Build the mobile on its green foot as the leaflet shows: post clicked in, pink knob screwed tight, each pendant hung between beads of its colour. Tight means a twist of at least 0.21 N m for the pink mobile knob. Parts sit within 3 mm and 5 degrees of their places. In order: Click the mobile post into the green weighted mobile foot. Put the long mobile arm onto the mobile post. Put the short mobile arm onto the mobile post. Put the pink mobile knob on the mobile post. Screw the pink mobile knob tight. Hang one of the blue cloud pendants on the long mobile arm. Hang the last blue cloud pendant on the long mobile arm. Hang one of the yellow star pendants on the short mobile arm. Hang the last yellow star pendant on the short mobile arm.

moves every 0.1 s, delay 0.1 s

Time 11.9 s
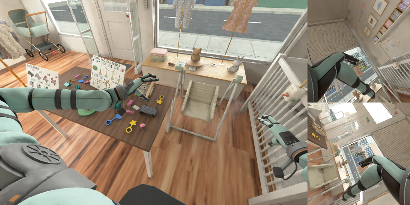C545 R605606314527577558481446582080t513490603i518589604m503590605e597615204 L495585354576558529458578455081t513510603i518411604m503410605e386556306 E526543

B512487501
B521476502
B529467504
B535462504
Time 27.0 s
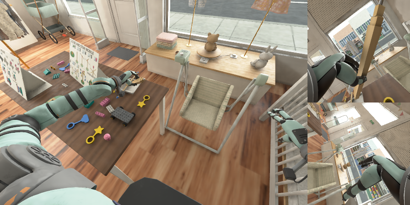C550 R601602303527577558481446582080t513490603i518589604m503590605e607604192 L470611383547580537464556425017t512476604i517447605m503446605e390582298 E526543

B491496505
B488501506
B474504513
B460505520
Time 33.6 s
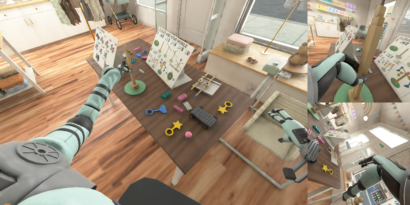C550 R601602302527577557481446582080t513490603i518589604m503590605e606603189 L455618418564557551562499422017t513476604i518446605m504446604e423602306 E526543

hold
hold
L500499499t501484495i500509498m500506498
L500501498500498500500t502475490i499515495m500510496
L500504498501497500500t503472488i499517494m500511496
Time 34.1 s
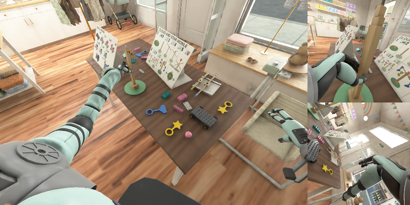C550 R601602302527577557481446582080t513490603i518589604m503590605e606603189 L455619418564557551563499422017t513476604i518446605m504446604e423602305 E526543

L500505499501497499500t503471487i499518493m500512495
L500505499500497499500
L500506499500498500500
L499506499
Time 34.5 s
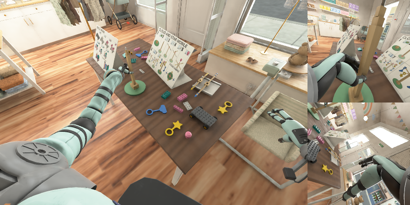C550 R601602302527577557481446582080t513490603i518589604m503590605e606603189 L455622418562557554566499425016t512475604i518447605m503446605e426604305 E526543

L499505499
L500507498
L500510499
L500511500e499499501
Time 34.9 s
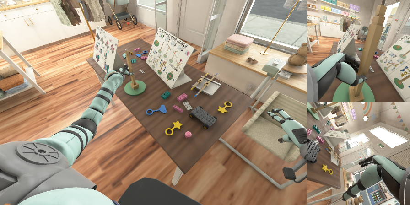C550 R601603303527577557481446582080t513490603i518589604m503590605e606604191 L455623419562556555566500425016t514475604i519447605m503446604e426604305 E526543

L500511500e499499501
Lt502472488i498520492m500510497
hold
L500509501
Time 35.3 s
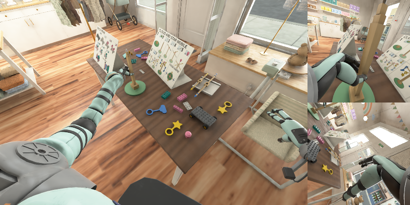C550 R601603303527577557481446582080t513490603i518589604m503590605e606604191 L455624419562556555566500425016t516475604i521447605m503446605e425604306 E526543

hold
hold
L500506501499501500500
L500503501499502500500
L501499501498503501500
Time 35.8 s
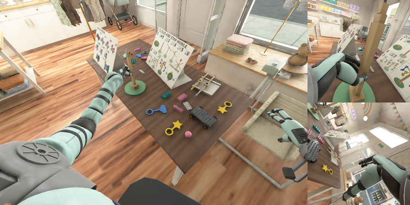C550 R601603303527577557481446582080t513490603i518589604m503590605e606604191 L455624419563556554565500424016t517475604i521447605m503446605e424603306 E526543

L501495501499503501500
L500492500500503500500
L501491500500503500500
hold
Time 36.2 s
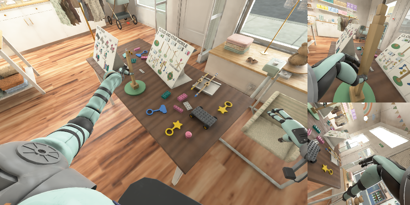C550 R601602302527577557481446582080t513490603i518589604m503590605e607603189 L455623418564557551562499422016t515476604i521448605m503447605e422602305 E526543

L501492499t503470487i496518492
hold
hold
hold
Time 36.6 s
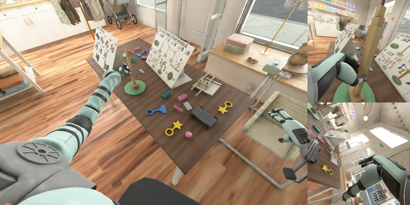C550 R601602302528577557480446582080t513490603i518589604m503590605e607603189 L455623418565557550562499421016t512476604i515447605m503447605e422601305 E526543

hold
Lt505477491i502515494m501507497
Lt502492498i501505499m500502499
Lt500501500i499499500m500499500
Lt500501500i499499500m500499500
Lt501501500i499498500m500498500
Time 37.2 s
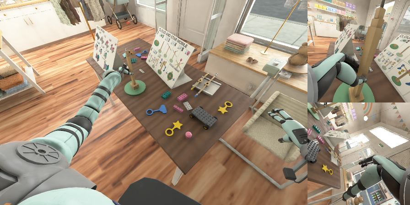C550 R601602302528577557480446582080t513490603i518589604m503590605e606603189 L455622418565557551562500421020t511478604i515446605m503446605e422601305 E526543

Lt501501500i500498500m500498500
Lt500505500i500495500m500494500
Lt500509500i501489500m500490500
Lt501510500i502489500m501489500
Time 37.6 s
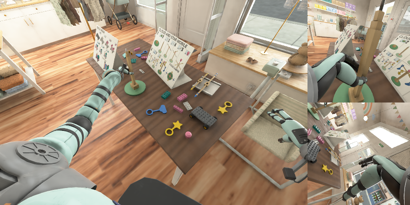C550 R601603302527577557481446582080t513490603i518589604m503590605e606603189 L455622418565557550561500421027t512481604i515442605m503441605e422601306 E526543

Li502493500m501493500
Lt501503500
Lt500501500i501499500
hold
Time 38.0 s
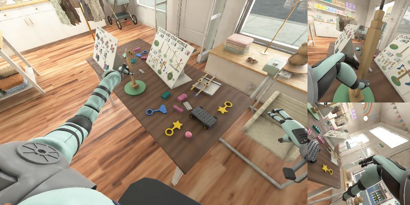C550 R601603302527577557481446582080t513490603i518589604m503590605e606603189 L455622418565557550561500421044t513489604i517432605m503432605e422601306 E526543

hold
L499498499
L499498498
L498497497
L494495494
L489493490
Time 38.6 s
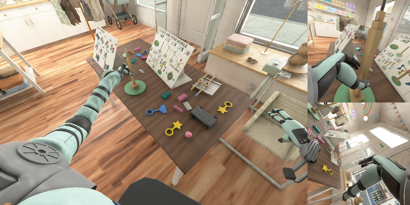C550 R601603302527577557481446582080t513490603i518589604m503590605e606603189 L454621417565557550561500421044t513489604i517432605m503432605e420602305 E526543

L483492486
L481491482
L487494477499499501500
L497501472498498502500
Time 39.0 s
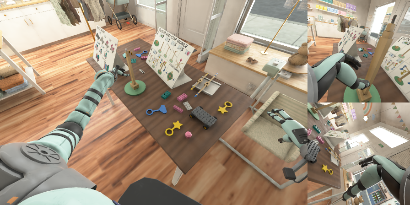C550 R601602302527577557480446582080t513490603i518589604m503590605e607603190 L447618409564558551562500422044t513489604i517432605m503432605e413603298 E526543

L511508465496497504500
L523514461495497505500
L528516460495496505500e516522476
L527515462495496505500e518520479
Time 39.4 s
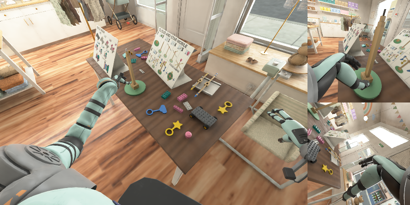C550 R601603303527577557481446582080t513490603i518589604m503590605e606603190 L454624393557565550566499425044t513489604i517432605m503432605e416613287 E526543

L521512471496497504500e516515484
L514508481497498503500
L507504491
hold
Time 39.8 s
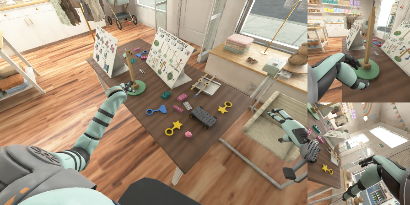C550 R601603303527577557481446582080t513490603i518589604m503590605e606603190 L461629384552570549569499428044t513489604i517432605m503432605e421617281 E526543

hold
L500498499
B500499500
B496492500
B490480499
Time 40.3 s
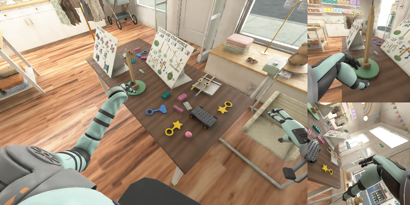C550 R601602302528577557480446582080t513490603i518589604m503590605e607603188 L461629384552570549569499428044t513489604i517432605m503432605e422617280 E526543

B484467498
B479458498
B476453498
B476452498
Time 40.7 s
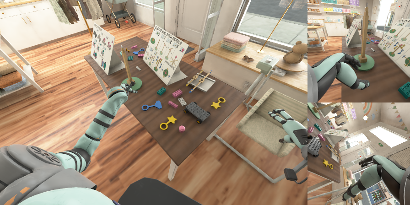C550 R601602302527577557481446582080t513490603i518589604m503590605e609603186 L461629383552570549569499428044t513489604i517432605m503432605e423618278 E526543

B479457499
B483467499
B490479499
B497490499
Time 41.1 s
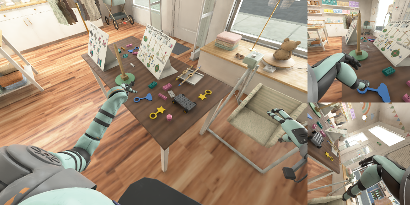C550 R600603303527577558481446582080t513490603i518589604m503590605e605604191 L460628385552570549569499428044t513489604i517432605m503432605e420617283 E526543

B502489499
B505477499
B509463499
B511453499
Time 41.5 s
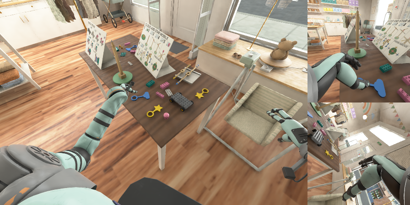C551 R602602302528577557480447582080t513490603i518589604m503590605e610603188 L462630384553570548569498428044t513489604i517432605m503432605e425617280 E526543

B512447498
B512446498
B511451499
B509460499
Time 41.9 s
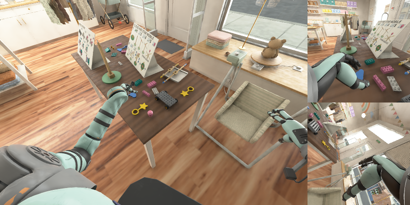C550 R601603303527577557481446582080t513490603i518589604m503590605e607603190 L460628384552570549569499428044t513489604i517432605m503432605e422617281 E526543

B507473499
B504487499
B507496499
B518496500
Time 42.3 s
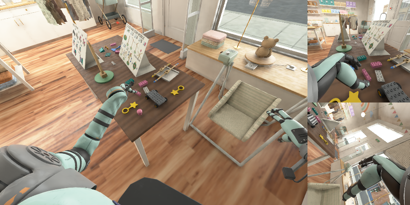C550 R600603303527577557481446582080t513490603i518589604m503590605e605604191 L460628385552570549569499428044t513489604i517432605m503432605e419617283 E526543

B532493500
B544490499
B552488498
B554487498
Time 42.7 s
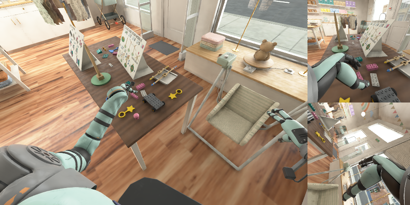C550 R602602303528577557481446582080t513490603i518589604m503590605e609604193 L462629385552570549569499427044t513489604i517432605m503432605e425618285 E526543

B552488499
B545490499
B534492499
B520495500
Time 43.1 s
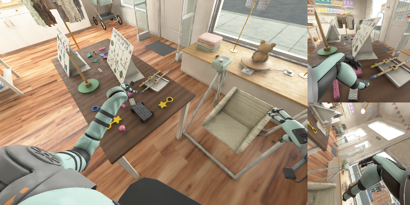C551 R601603302527577557481446582080t513490603i518589604m503590605e606603189 L460629383552570548569499428044t513489604i517432605m503432605e421617281 E526543

B510498500
B513499500
B526498499
B539496499
